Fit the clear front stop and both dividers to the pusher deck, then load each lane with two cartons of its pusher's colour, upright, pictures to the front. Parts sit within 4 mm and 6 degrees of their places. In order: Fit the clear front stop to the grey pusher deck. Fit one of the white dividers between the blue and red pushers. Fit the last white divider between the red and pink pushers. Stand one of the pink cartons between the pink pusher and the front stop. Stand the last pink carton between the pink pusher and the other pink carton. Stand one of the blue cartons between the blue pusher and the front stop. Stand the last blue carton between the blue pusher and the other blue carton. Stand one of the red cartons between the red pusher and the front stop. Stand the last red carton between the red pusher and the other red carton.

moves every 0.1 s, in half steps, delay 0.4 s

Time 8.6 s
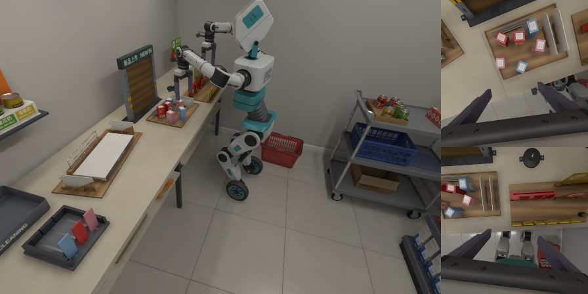C537 R487644681500600500545500589128e537589736 L454662592500600500545500589128e506610540

hold
R500496500 L500496500
R500482500e500482500 L500484500e500482500
R500466500e500464500 L500466500e500466500
R500454500e500456500 L500454500e500456500
R500448500e502456498 L500446500e500452502
R500452500e500458498 L500452500e500454502
R502460500e500460500 L500460500e500458500
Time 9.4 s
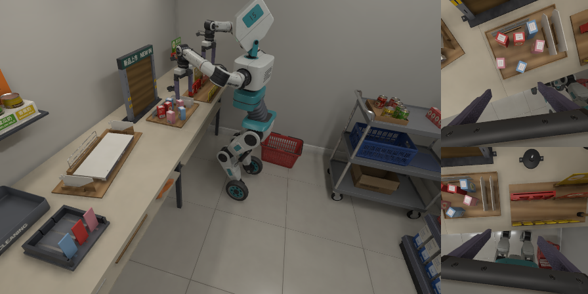C537 R487641681500600500545500589128e537587736 L454659592500600500545500589128e506608540

R500460500e500460500 L500460500e500460500
R500460500e500460500 L500460500e500460500
R500464500e500460500 L500464500e500462498
R500474500e499462504 L500474500e499468496
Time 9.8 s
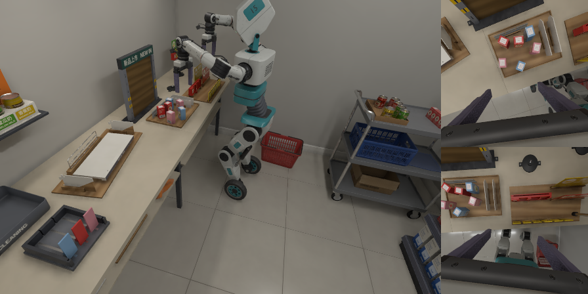C537 R487629681500600500545500589128e537575735 L454648592500600500545500589128e506596541

L500488500
hold
hold
hold
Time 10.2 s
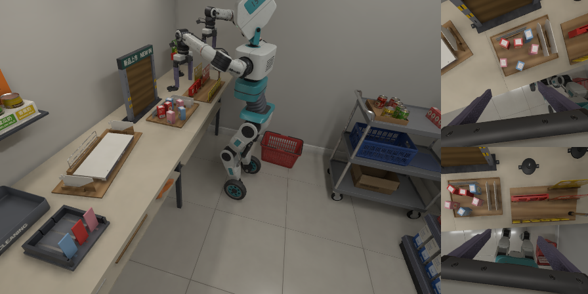C537 R487622681500600500545500589128e537569735 L454640592500600500545500589128e506589540

hold
hold
B500500503
B500500509
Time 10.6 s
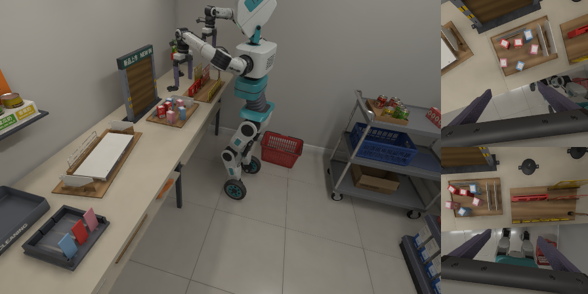C537 R487622681500600500545500589128e537566736 L454640592500600500545500589128e506587540

B500500516
B500500523
R500500498 B500500529
B500500535
L502500498 B500500541
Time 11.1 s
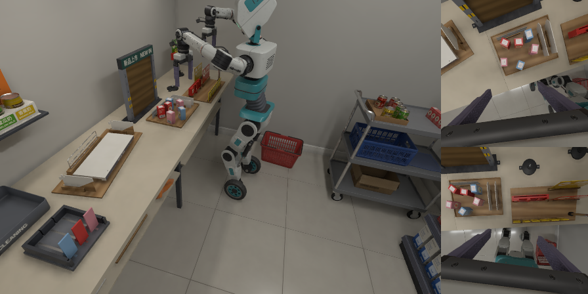C537 R487622680500600500544500590128e536566735 L454640590500600500544500590128e508587539

B500500547
B500500553
B500500558
R500498498 B500500562
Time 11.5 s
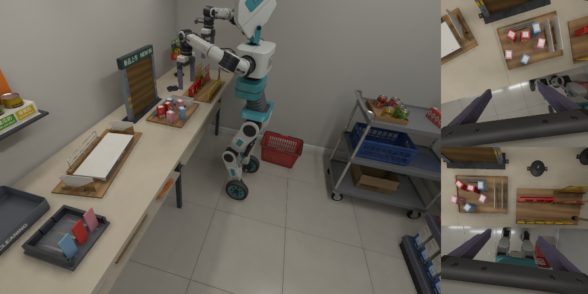C537 R485622672500600500537500593128e529566732 L460640580500600500536500593128e518587534

B500500566
B500500570
B500500574
B500500577
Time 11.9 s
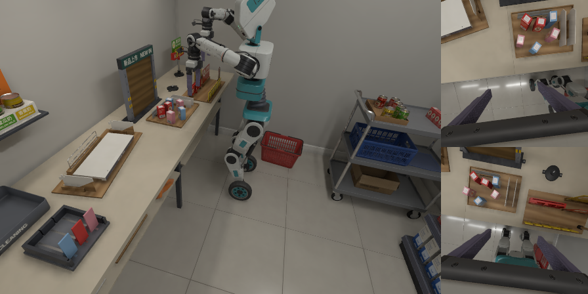C537 R483622658500600500521500598128e518566723 L473640563500600500521500598128e537588526

L502500498 B500500579
B500500581
B500500583
B500500584
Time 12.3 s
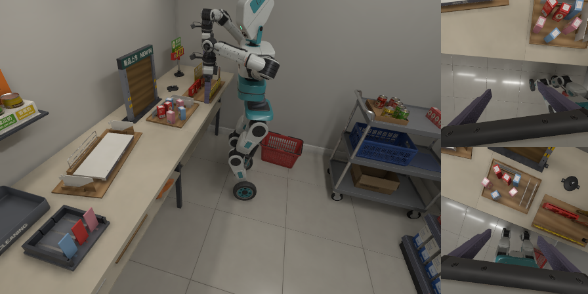C537 R484621638500600500500500600128e504566709 L495640543500600500500500600128e565588521

B500500584
B500500584
B500500584
B500500582
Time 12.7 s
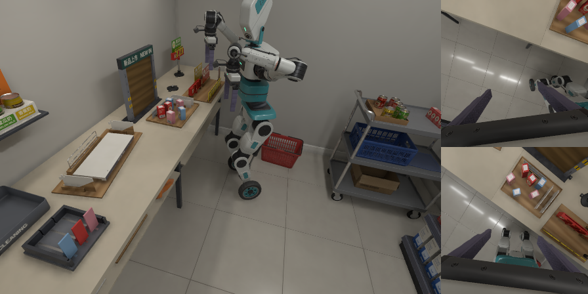C537 R492621613500600500473500596128e491566684 L529640524500600500472500596128e607588524

B500500580
B500500578
B500500576
B500500573
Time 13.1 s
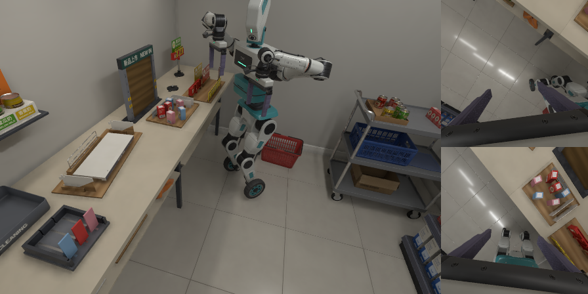C537 R503621595500600500452500588128e486566667 L559640517500600500451500587128e631588532

B500500569
B500500564
B500500560
L498500500 B500500555
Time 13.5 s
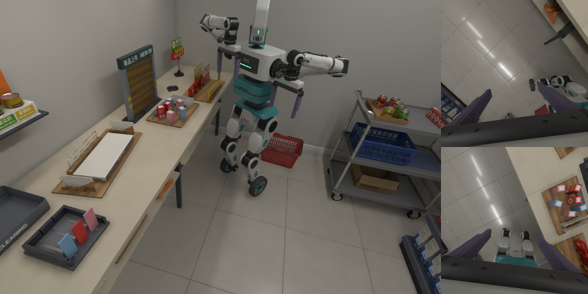C537 R519621579500600500432500573128e486566645 L592640517500600500432500573128e658588548

B500500550
B500500545
R498500500 B500500539
B500500532
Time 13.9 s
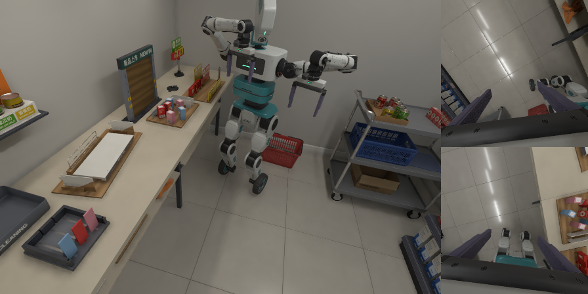C537 R537621569500600500418500557128e490566624 L621640524500600500418500557128e681588571

B500500526
L498498500 B500500520
B500500514
R498500500 L498500498
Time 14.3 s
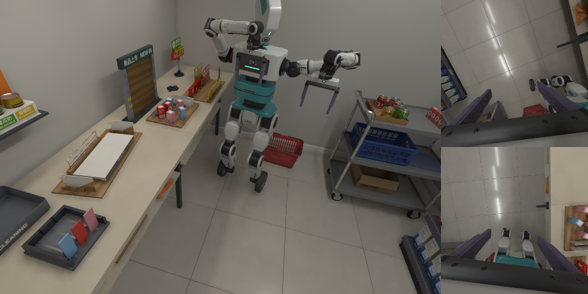C537 R547621565500600500412500547128e493566615 L636640530500600500411500546128e689588582

hold
hold
hold
hold
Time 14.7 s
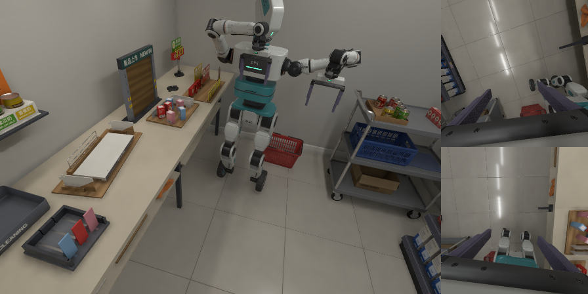C537 R553621563500600500409500541128e496566610 L644640534500600500409500541128e693587589

R488504500500506500496
R472510501500514500486
R452516503500524500500
R436522506500532500476
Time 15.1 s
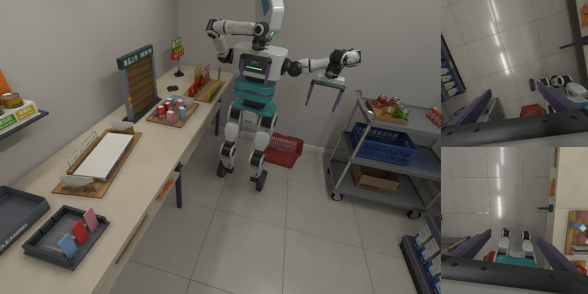C537 R553621563500600500409500541128e496566610 L644640534500600500409500540128e693587589

R426526506500536500500
R424526506500538500490
R424526508500538500500e449504532
R424526508500538500491e452502535
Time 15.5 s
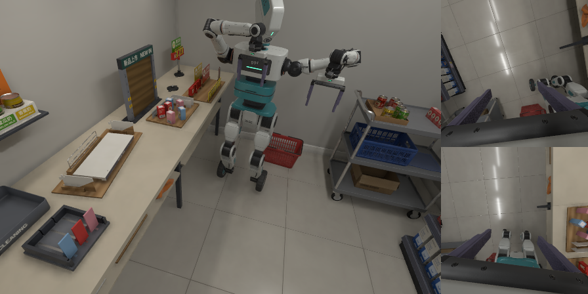C537 R547623563500600500413500550122e491567612 L644640534500600500409500540128e693587589

R426526508500538500500e454506535
R427526510500536500491e457510532
R427526512500536502500e458510534
R427526513500538502492e460512534
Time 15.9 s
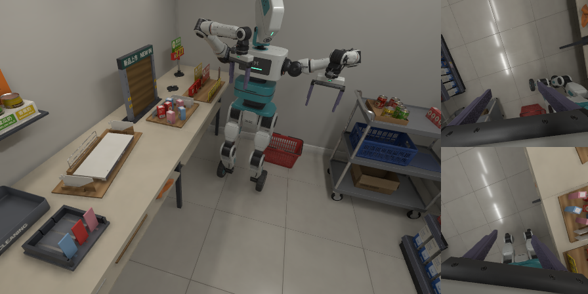C537 R529630565500600500433500575085e475568620 L644640534500600500409500540128e693587589

R429526513502538500500e462512536
R429526513500538500492
R430526515500538500500
R430526517500536500494
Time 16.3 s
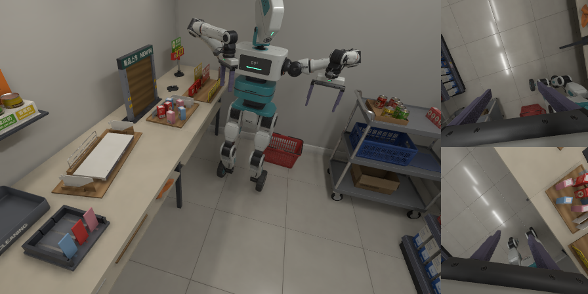C537 R514635567500600499454501589076e468570626 L644640534500600500409500540128e693587589

R430526519500536502500
R432526519500538502493
R432526519500538500500e477514539
R433526521500538500495e477514541
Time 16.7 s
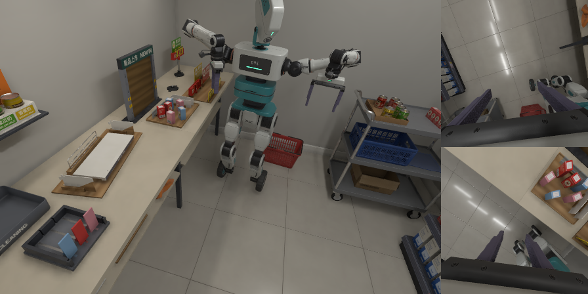C537 R499641570501600500482500598060e459573634 L644640534500600500409500540128e693587589

R431526523500538502500e477516539
R433526525502536502495e478518537
R434526527500536500500e481520538
R436526526500538500496e477530539
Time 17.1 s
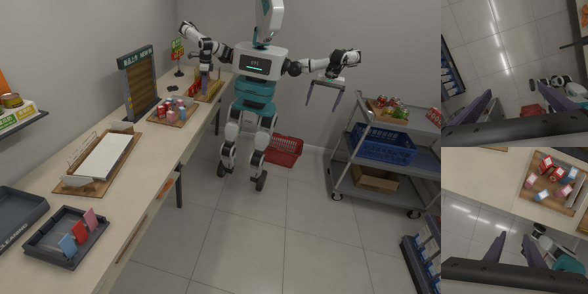C537 R484647574501600500510500600047e453577643 L644640534500600500409500540128e693587589

R436526528500538502500
R436526528500538502496
R436526530500538500500e481540538
R436526530500536500497e480548536
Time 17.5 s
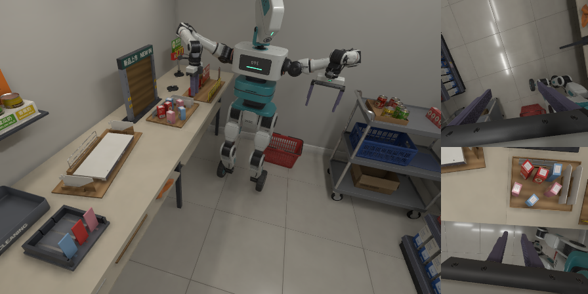C537 R469653580501600500538500593037e448582652 L644640534500600500409500540128e693587589

R437528532500536502500e485542537
R439526534500538502500e490530536
R439526536500538500500e494524536
R439526536500538500496e494528536
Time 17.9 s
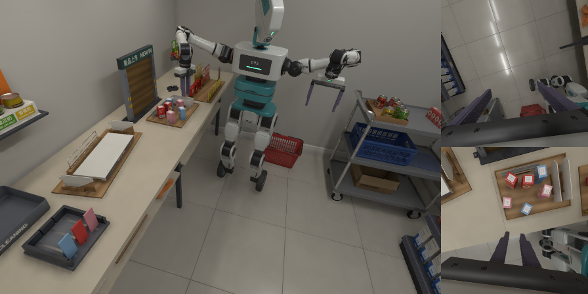C537 R455658586500600500563500578029e443589660 L644640534500600500409500540128e693587589

R440526538500538500500
R440526540502538502500
R442526539500538502500
R442528539500536500500
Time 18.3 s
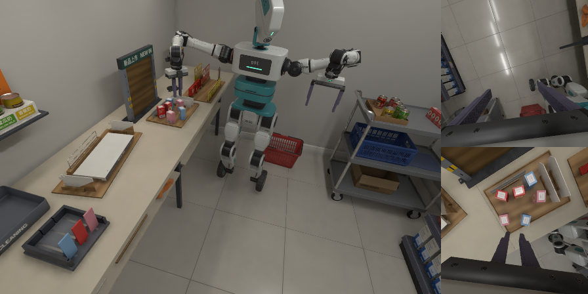C537 R442664593500600500582500557026e441597669 L644640534500600500409500540128e693587589

R441528542500536500500
R443526543500538502497
R445526545500538502500
R445526545500538500500
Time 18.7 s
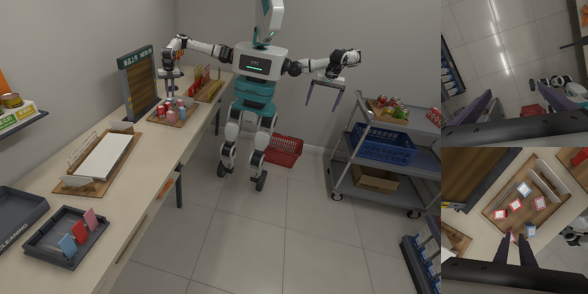C537 R429670602500600500595500531022e440603676 L644640534500600500409500540128e693587589

R443526545500536500500
R446524540502534502500
R459518532500528502500
R473512521500518502500
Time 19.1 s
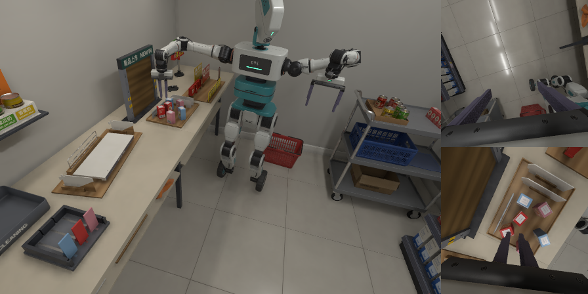C537 R416676611500600500600500503022e440608683 L644640534500600500409500540128e693587589

R486506511500508500500
R496502503
hold
hold
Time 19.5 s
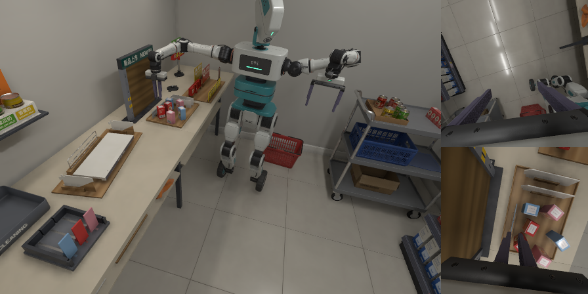C537 R405681621500600500597500476019e441612686 L644640534500600500409500540128e693587589

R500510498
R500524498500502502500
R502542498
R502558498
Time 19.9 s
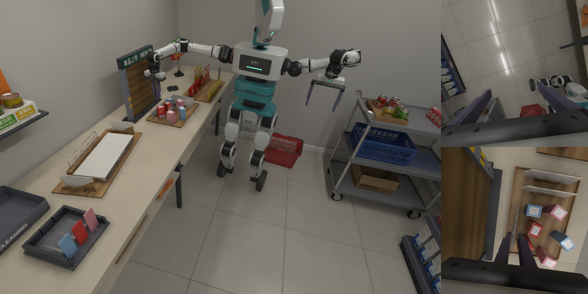C537 R404682622500600500597500474019e441612686 L644640534500600500409500540128e693587589

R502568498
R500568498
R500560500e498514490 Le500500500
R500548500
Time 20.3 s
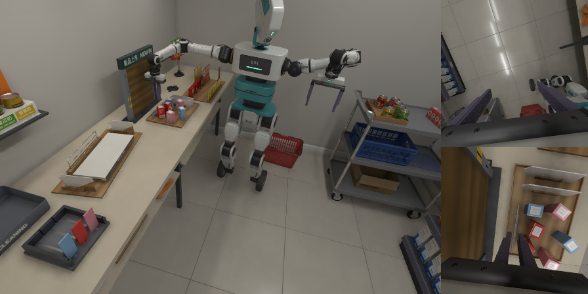C537 R404687621500600500596501473019e441612686 L644640534500600500409500540128e693587589

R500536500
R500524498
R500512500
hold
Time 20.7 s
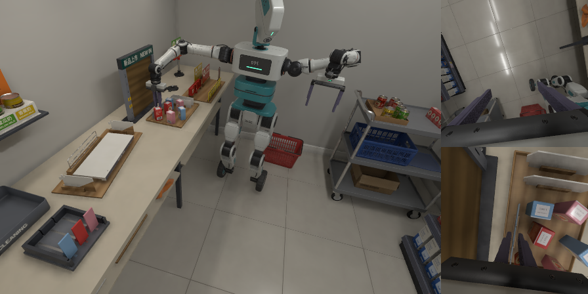C537 R404703621500600501596500473019e440615683 L644640534500600500409500540128e693587589

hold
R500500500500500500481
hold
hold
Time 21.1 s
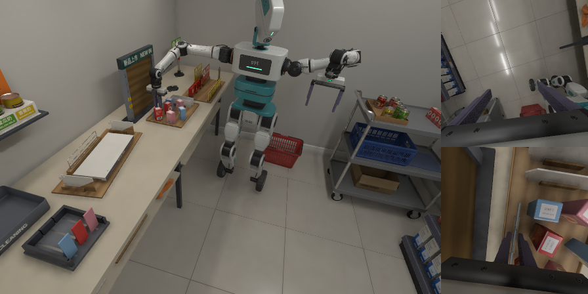C537 R404707621500600500596501473019e440615682 L644640534500600500409500540128e693587589

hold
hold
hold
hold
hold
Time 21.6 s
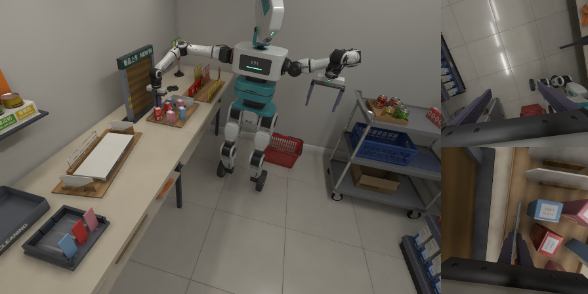C537 R404707621500600500596501473003e440615682 L644640534500600500409500540128e693587589

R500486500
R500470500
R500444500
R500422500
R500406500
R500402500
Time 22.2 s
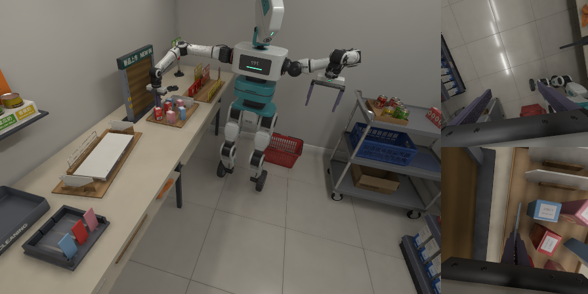C537 R404704621500600500596500473003e440615683 L644640534500600500409500540128e693587589

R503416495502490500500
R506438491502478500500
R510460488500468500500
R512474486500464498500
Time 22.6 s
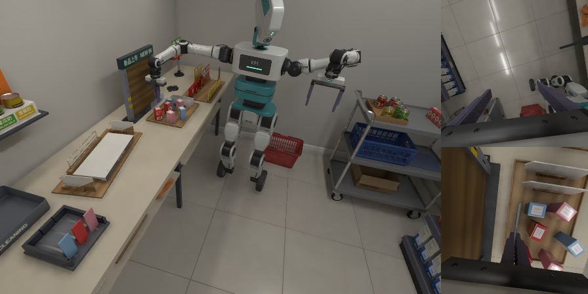C537 R404687621499600500596501473003e441614686 L644640534500600500409500540128e693587589

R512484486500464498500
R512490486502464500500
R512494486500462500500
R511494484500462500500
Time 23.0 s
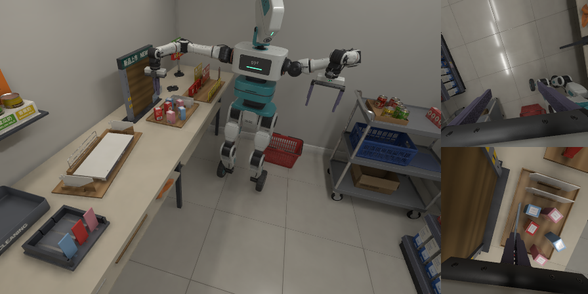C537 R405675619499600500600501491003e441612685 L644640534500600500409500540128e693587589

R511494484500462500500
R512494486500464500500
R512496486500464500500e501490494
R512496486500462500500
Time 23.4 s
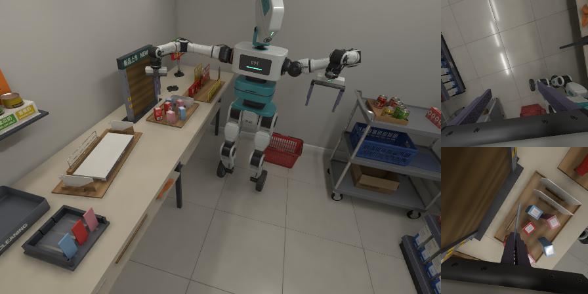C537 R408673615500600500597500523003e440611683 L644640534500600500409500540128e693587589

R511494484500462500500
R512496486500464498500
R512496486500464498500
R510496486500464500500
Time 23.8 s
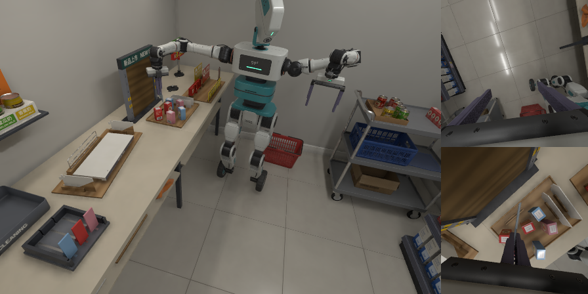C537 R410672612500600500589500546003e440610681 L644640534500600500409500540128e693587589

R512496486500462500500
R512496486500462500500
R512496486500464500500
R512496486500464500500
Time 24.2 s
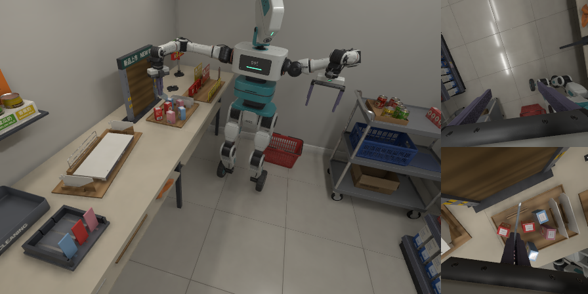C537 R413671609500600500572500569003e440609679 L644640534500600500409500540128e693587589

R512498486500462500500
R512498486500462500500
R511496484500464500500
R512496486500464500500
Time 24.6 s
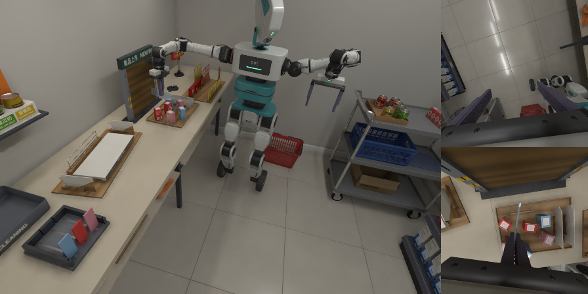C537 R415670606500600500550500587003e439608677 L644640534500600500409500540128e693587589

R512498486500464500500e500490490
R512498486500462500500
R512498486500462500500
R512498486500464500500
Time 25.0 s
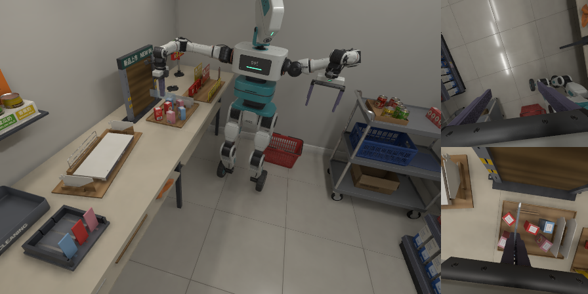C537 R418669603500600500523500597003e439607675 L644640534500600500409500540128e693587589

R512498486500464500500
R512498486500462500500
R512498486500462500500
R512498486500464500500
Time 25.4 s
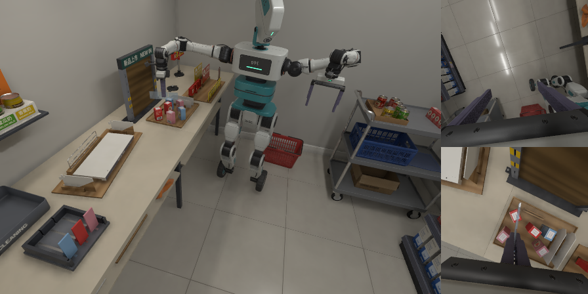C537 R420669600500600500495500600003e439606672 L644640534500600500409500540128e693587589

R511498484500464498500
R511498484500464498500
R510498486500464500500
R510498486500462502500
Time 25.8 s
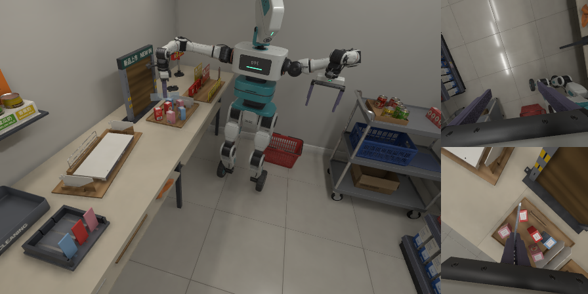C537 R423669596500600500467500594003e439606670 L644640534500600500409500540128e693587589

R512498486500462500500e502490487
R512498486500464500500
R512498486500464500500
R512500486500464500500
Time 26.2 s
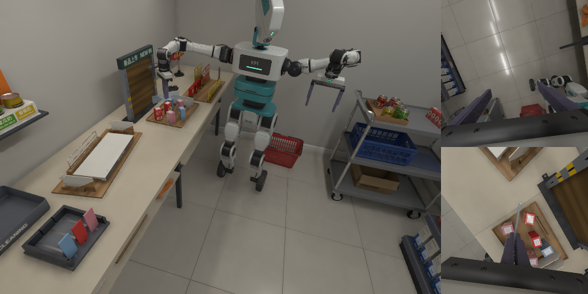C537 R425668593500600500442500581003e439605667 L644640534500600500409500540128e693587589

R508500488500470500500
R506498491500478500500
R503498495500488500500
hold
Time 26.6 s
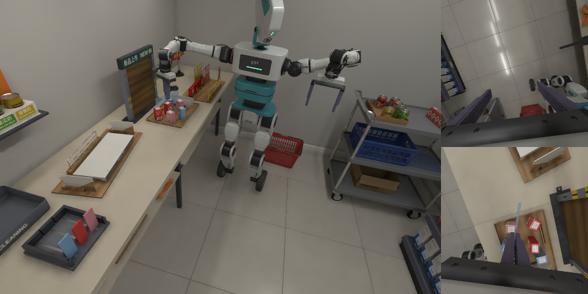C537 R428668589500600500419500559003e439604663 L644640534500600500409500540128e693587589

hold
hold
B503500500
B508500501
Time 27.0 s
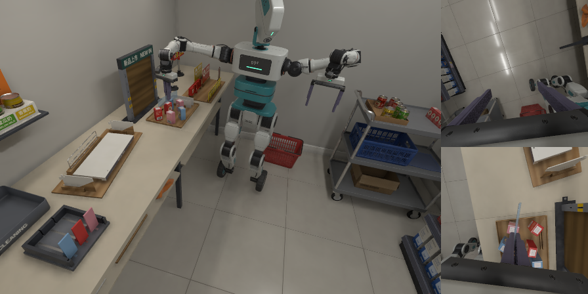C537 R429668588500600500413500550003e439604662 L644640534500600500409500540128e693587589

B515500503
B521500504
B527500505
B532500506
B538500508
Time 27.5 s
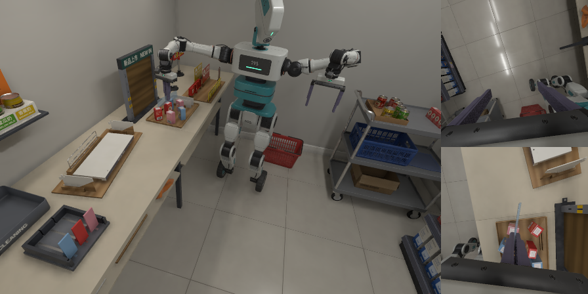C537 R428668586500600500413500550003e439604661 L643639532500600500408500540128e692587588

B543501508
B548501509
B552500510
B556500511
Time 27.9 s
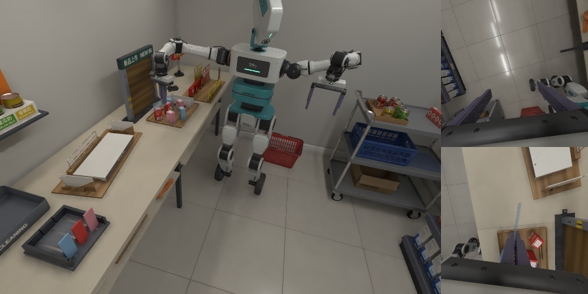C537 R424668572500600500413500549003e434604648 L640640522500600500408500539128e689587580

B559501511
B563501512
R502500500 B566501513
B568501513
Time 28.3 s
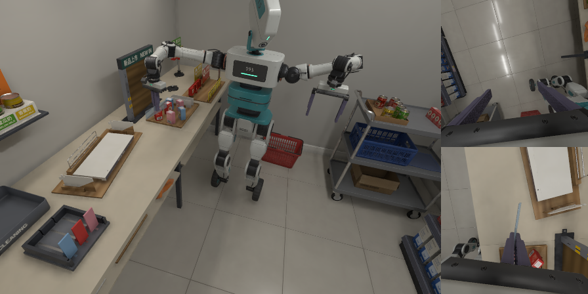C537 R417668544500600500411500546003e424604618 L635640501500600500407500536128e681587559

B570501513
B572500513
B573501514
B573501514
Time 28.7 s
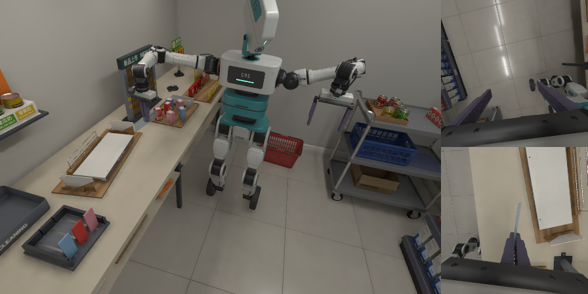C537 R411668516500600500410500543003e417604595 L630640480500600500405500532128e675587543

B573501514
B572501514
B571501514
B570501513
